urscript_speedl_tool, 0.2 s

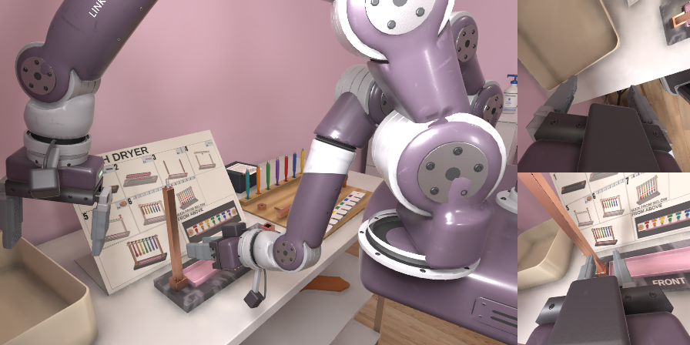R -121 373 576, -81 30 51, 57 19 80, 34. L -277 238 389, -25 97 3, 95 24 18, 94. Base. Camera 486, 0 35 94, 100 1 0

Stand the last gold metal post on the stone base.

speedl(in_tool([0.020, 0.206, -0.031, 0.53, -1.00, 0.90]), a=5) # right
rq_move(163) # right
speedl(in_tool([0.002, 0.000, 0.000, 0.00, 0.00, 0.00]), a=5) # left
rq_move(0) # left
set_base([0.000, 0.000, 0.00])
